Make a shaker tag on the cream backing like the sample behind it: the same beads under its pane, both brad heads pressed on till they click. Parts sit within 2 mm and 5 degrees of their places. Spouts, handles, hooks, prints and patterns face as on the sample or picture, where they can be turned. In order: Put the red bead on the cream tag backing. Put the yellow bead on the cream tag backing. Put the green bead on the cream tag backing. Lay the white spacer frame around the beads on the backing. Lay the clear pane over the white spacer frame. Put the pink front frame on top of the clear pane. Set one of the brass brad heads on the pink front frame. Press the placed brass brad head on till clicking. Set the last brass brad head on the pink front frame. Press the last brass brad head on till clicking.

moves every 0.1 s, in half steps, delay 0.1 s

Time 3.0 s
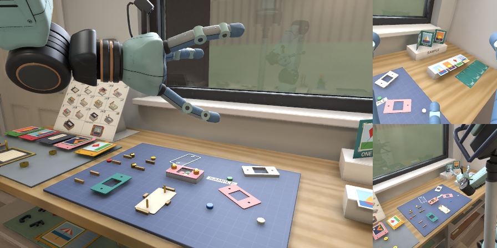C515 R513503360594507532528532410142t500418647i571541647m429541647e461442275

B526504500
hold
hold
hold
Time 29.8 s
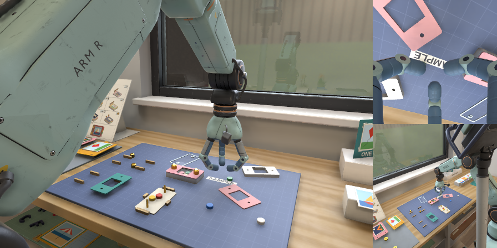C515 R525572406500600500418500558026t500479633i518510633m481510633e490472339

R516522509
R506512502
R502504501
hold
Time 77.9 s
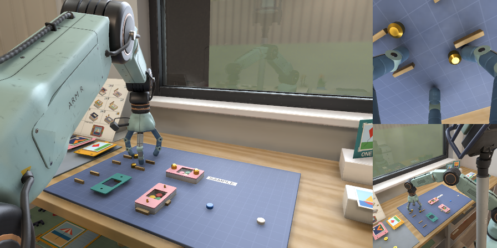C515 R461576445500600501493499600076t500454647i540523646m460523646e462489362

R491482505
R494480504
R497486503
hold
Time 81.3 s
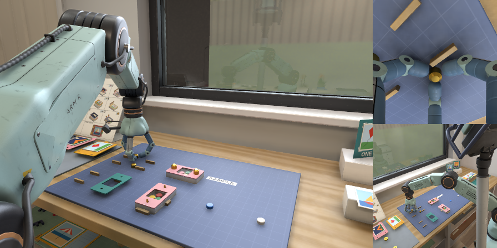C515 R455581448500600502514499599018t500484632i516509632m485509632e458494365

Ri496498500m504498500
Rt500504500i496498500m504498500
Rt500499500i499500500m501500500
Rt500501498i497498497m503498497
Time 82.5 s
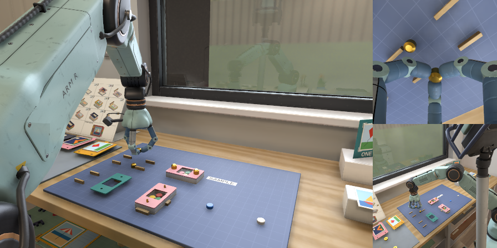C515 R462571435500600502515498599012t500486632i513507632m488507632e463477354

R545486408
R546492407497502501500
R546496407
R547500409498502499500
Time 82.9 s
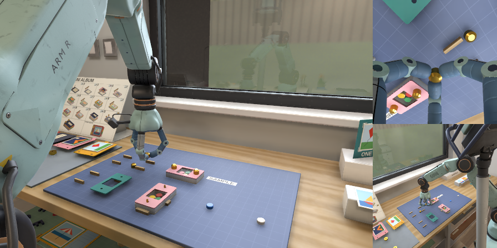C515 R472569414499600502516498599012t500486632i513507632m488507632e468463339

R546504411
R541508418498502499500
R535512428
R529514443
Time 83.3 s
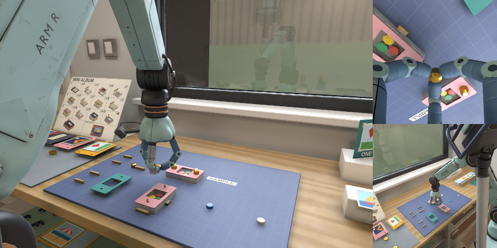C515 R481571396500600502517498598012t500486632i513507632m488507632e471456328

R522514459
R513514475
R505512489500502500500
R502506496
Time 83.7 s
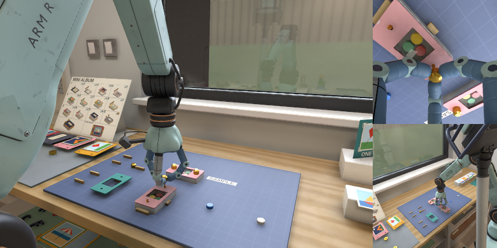C515 R484574390500600502518498598012t500486632i513507632m488507632e473455325

hold
hold
R500504500
R500506500
R502510501
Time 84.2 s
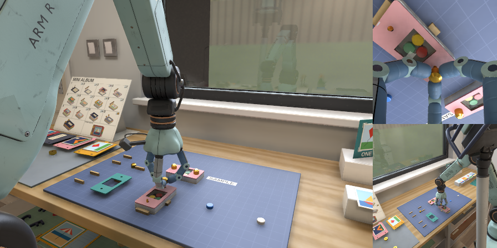C515 R484575390500600502518498598012t500486632i513507632m488507632e473455326

R500512500i498498499m503498498
R500512500
R500508500
hold
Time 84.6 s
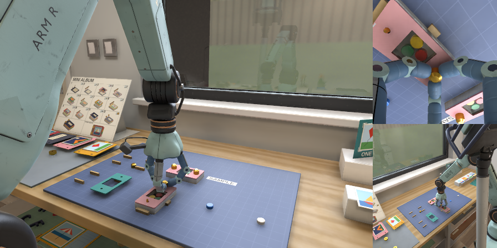C515 R485577390500600502518499598012t500486632i513507632m488507632e473456327

hold
hold
Rt500501499i498499499m501499499
Rt500500499i499500500m501500500
Rt500498500i502501500m498501500
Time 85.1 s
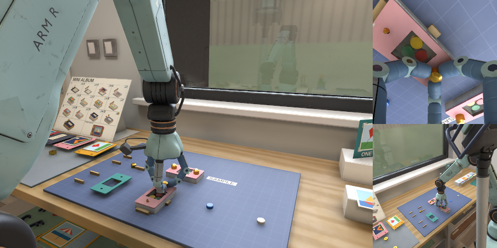C515 R485577390500600502518498598013t500486632i513507632m487507632e473456327

Rt500496500i504502500m496502500
Rt500494500i505503500m495503500
hold
hold
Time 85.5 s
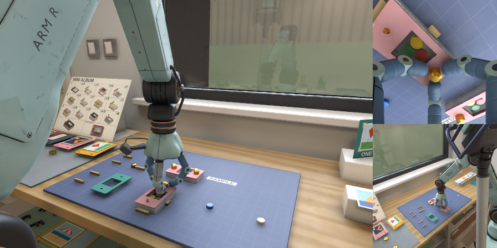C515 R485577390500600502518498598024t500480632i518509633m483509632e473456327

hold
R500498500
R500494500t500500501
R500486500
R500478500
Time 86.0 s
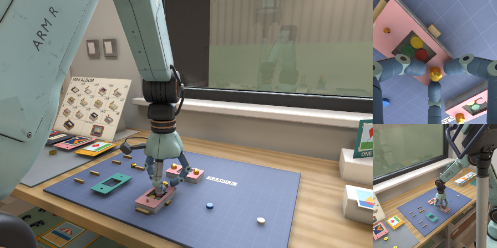C515 R485576390500600502518498598025t500479633i519510633m482510632e473456326

R500476500
R500482500
R500490500
hold
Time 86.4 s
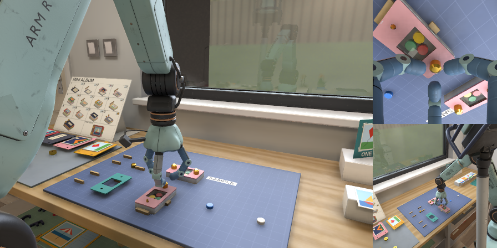C515 R485572390500600502518498598025t500479633i519510633m482510632e472454324

hold
hold
Rt500505500i495498500m504498500
hold
Rt500505500m504498500
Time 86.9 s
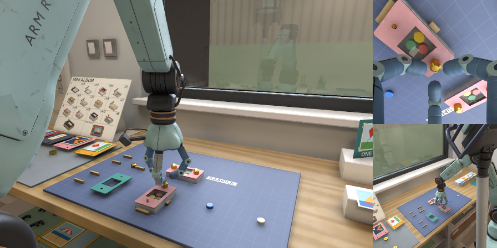C515 R485572390500600502518498598019t500483633i515509633m485509632e472454324

Rt500504500i495497500m504498500
Rt500504500m504498500
Rt500504500i495497500m504498500
Rt500505500i495497500m504498500
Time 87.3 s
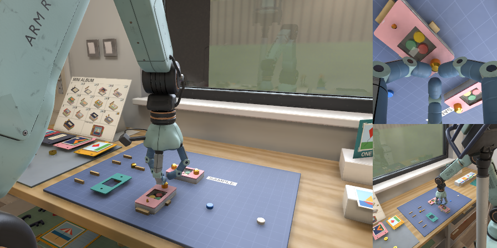C515 R485572390500600502518498598009t500488633i511506633m489506633e472454324

Rt500505500i495497500m504498500
Rt500505500i495497500m504497500
Rt500505500m504497500
R500504500t500502499i499499499m503498500
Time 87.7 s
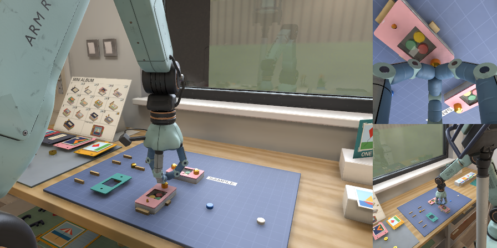C515 R485572390500600502518498598000t500492634i507504634m492504633e472454324

R500508500t500504497i495497496m504498497
R500512500t500504497
R500512500m504498497
R500512500
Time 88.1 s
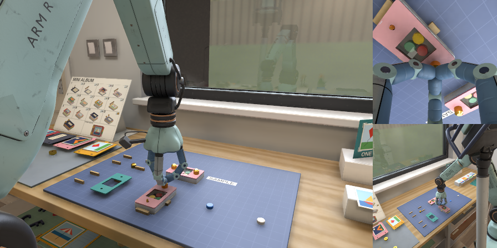C515 R484574390500600502518498598000t500493633i506504634m493504633e473455325

R500516500t500507495i491494493m508495494
R500520500t500514490i482489485m516490486
R500524500t500520484i475485474m523486476
R500526500i475485475m523487476
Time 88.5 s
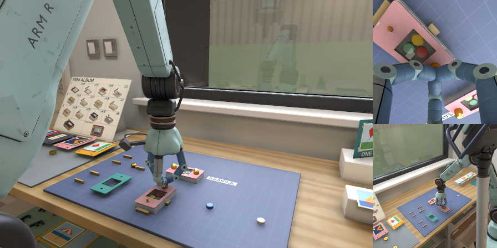C515 R484575390500600502518498598000t500495631i505504631m494503631e473455326

R503530499
R502532501i476485476m523487477
hold
R500534500
hold
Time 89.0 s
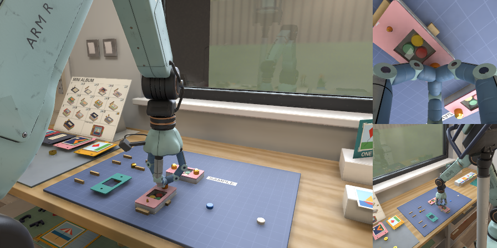C515 R484575390500600503518497598000t500495631i505504631m494503631e473455326

hold
R503524499t500516488i479487480m520488481
R503514499t500504495i491494491m508495491
R500504500t500489502i507503500m493504500
R500490500t500484503i513507502m487507502
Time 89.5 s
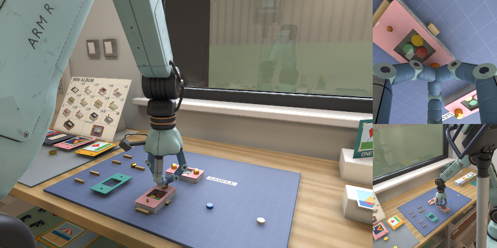C515 R484575390500600502518498598000t500492630i506504630m493503629e473455326

R499478502
R495472507t500493501
R484470522m497502501
R472468540
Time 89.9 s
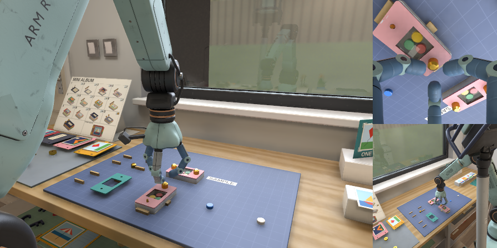C515 R483569392500600502518498598026t500479633i518510633m482510633e472454324

R456474562
R446486577
R441498584
R439508587
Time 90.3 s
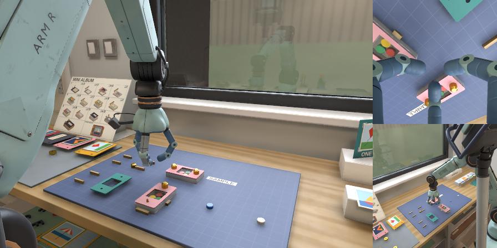C515 R472565408500600501518499598026t500479633i518511633m482510633e468459333

R441516584
R443522578
R453526565
R464528550502498501500
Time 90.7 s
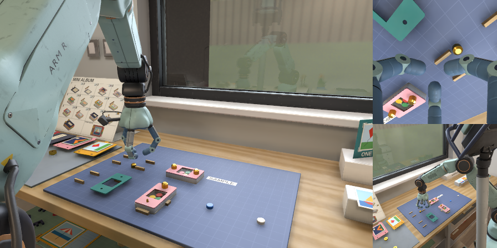C515 R460569424500600501518499598026t500479633i518511633m482510633e463469347

R479526530
R489522515
R496512505
R499504502
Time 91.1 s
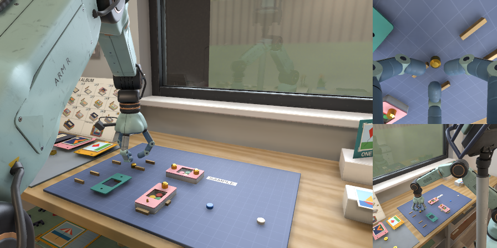C515 R456574429500600501517499598026t500479633i518511633m482510633e461474351

hold
hold
R500504500
R500510500
R503518499
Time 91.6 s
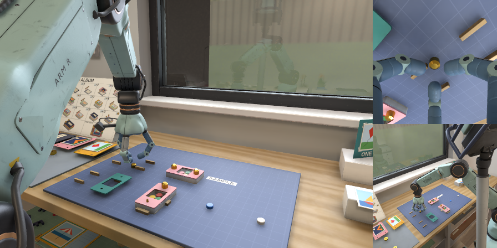C515 R456575429499600502517499598026t500479633i518511633m482510633e461474351

R503522499
R501524498
R500524500
R500518500
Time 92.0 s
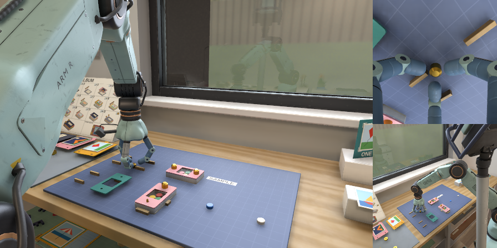C515 R457580429499600502517499598026t500479633i518511633m482510633e462476353

R500512500
R500506500
R500504500
Ri501500500
hold
Rt500506500i496497500m504498500
Rt500505500
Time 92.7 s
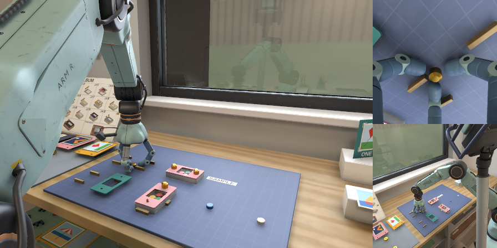C515 R457581429499600502517498598026t500479633i518511632m482510632e462476353

Rm504498500
Rt500504500i496498500m504498500
Ri496498500m504498500
Rt500504500i496498500m504498500
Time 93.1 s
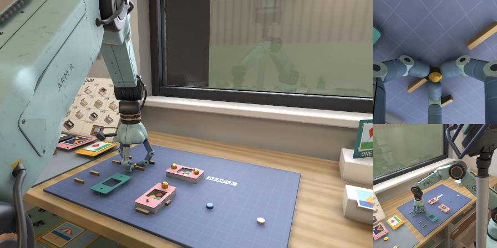C515 R457581429499600502517498598015t500485632i514508633m486508632e462476353

Rt500499500i499500500m501500500
Rt500501499i497498498m503498498
Rt500501498i496498497
R501494498t500503499m504498498
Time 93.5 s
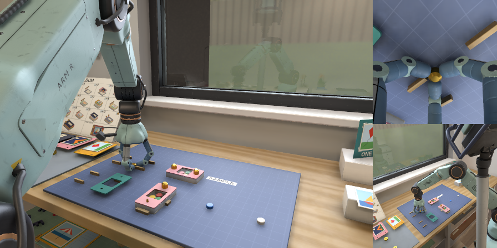C515 R457581429499600502517498598013t500486632i513507632m487507632e462476353

R502484496
R505472487
R509464473
R516464452
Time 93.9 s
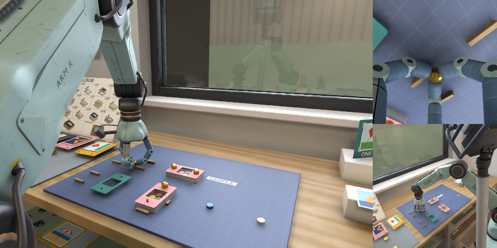C515 R457577427500600502517498598012t500486633i512507632m487507632e462472350

R522468438
R527474425
R529480415
R531486411
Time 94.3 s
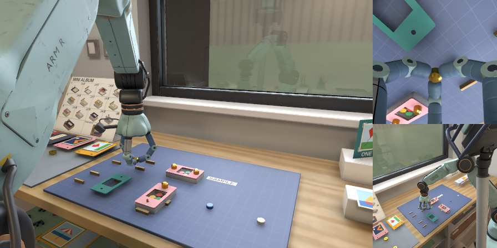C515 R463571412499600502517498598012t500486633i512507632m487507632e466461336

R532492409
R530498408
R529502410
R529506417
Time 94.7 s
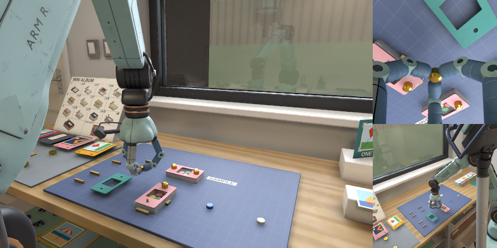C515 R470570392500600502517498598012t500486633i512507632m487507632e468452322

R524510428
R520512443
R517512455
R511512470t500502498i498498499
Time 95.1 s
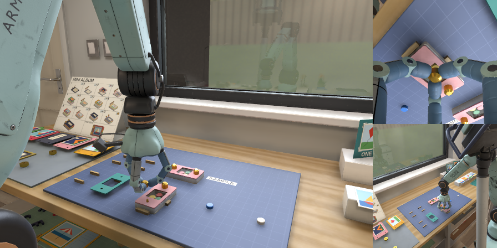C515 R475572378500600502517498598012t500486633i512507632m487507632e469449315

R505512483
R502508494498500499500
R501502498
hold
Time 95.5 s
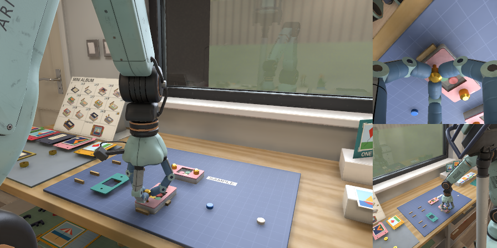C515 R476574374500600501517499598012t500486632i513506632m488507632e469449314

hold
R500504500
R498508499
R499512497502500501500
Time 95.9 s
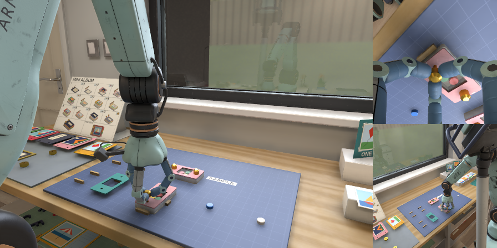C515 R476575374500600501517499598012t500486632i513506632m488507632e469449315

R500514500
R500512500
R500508500
R500504500
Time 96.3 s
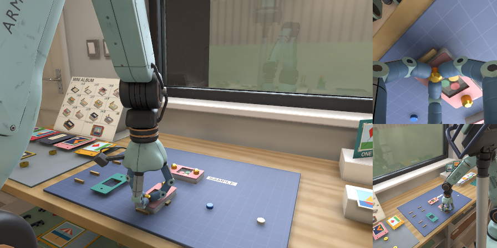C515 R476577374500600502517498598012t500486632i513506632m488507632e470450316

hold
hold
Rt500501499i498499499m501499499
Rt500500501i499500500m501500500
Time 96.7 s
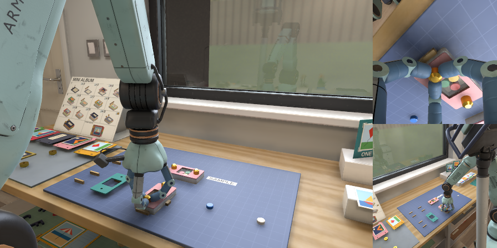C515 R476578374500600502517498598012t500486632i513507632m488507632e470450317

Rt500498500i502501500m498501500
Rt500496500i504502500m496502500
Rt500494500i505503500m495503500
hold
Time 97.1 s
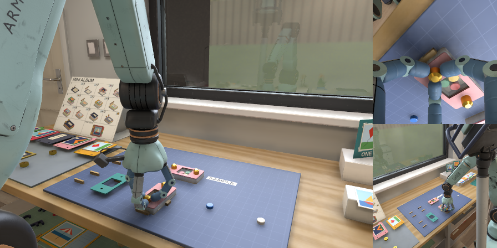C515 R476577374500600502517498598020t500482632i516508632m484509632e470450317

hold
hold
R500498500
R500492500
R500486500
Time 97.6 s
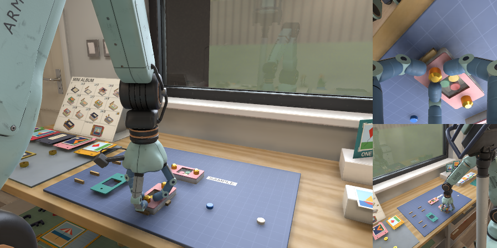C515 R476577374500600502517498598025t500479632i518510633m482510633e470450316

R500478500
R500478500
R500482500
R500490500
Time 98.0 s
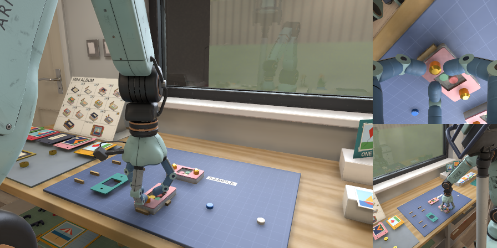C515 R476573374500600502517498598025t500479632i518510633m482510633e469449313

hold
R500500500
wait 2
Rt500506500i495498500m504498500
hold
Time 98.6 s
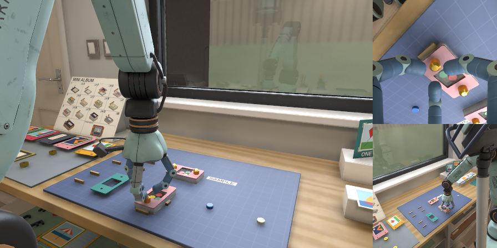C515 R476572374500600502517498598023t500481632i517510633m483510633e469448312

Ri495498500m504497500
Rt500504500i495497500m504497500
Rt500503500i496497500m504497500
Rt500504500i495497500m504498500
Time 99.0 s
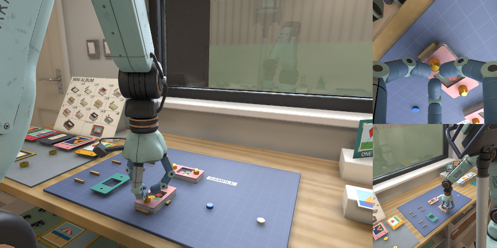C515 R476572374500600502517498598010t500487633i511506633m488507633e469448312

Rt500504500i495497500m505498500
Rt500504500i495497500m505498500
Rt500504500i495497500m505497500
Rt500505500m505497500
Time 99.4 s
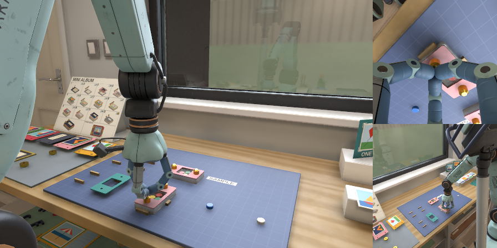C515 R476572374500600502517498598000t500491633i507504634m493504633e469448312

R500504500t500502499i496498497m503498498
R500508500t500503498i495497496m504497497
R500512500t500503497i494497496m505497496
R500512500
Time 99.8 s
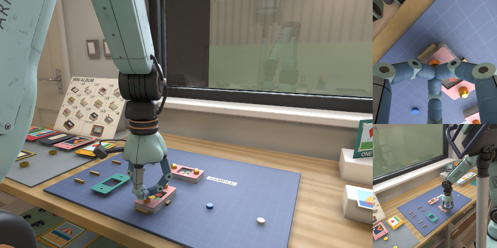C515 R476574374500600502517498598000t500492633i506503634m493504634e469449314

R500512500
R500516500
R500520500t500503499
R500524500m505498498
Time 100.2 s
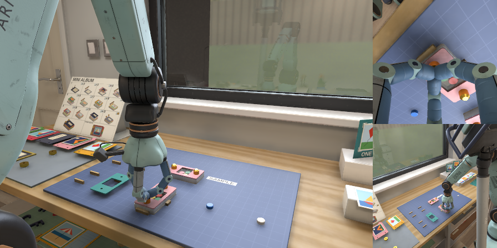C515 R476575374500600503517498598000t500492632i506502632m493503632e469449315

R501528498t500506497i490496495m509496495
R501530498t500513492i482491486m518491486
R501532498t500519487i475487477m524487477
R499532497t500519486i474487476m525487476
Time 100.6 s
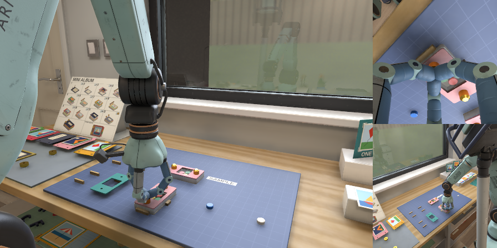C515 R476575374500600503517497598000t500494630i506503630m494503630e469449315

R500532500t500518487m524487477
R500532500
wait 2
R500524500t500515489i478488480m520488481
R500514500t500501498i493496493m506496493
R500504500t500485502i511507501m488507501
R501492498t500480504i518511502m481511502
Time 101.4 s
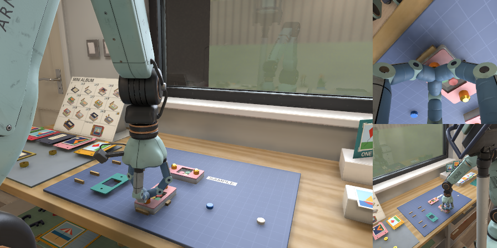C515 R476575374500600502517498598000t500493629i506503630m494503630e469449315

R501480498t500480505
R498472499t500490502
R494460498t500496500
R492448494t500499499
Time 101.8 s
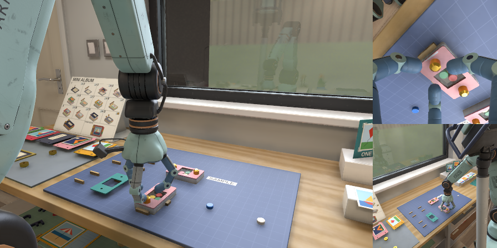C515 R476570374500600502517498598038t500472634i523513632m476513632e468447310

R483440484t500500499
R476438475
R471450470
R470468472
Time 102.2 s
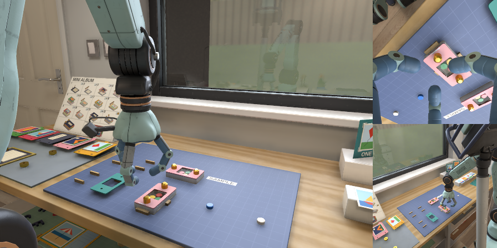C515 R471557370500600503517498598040t500472633i524513633m475514632e465444298

R476482479
R487492486
R494496493
hold
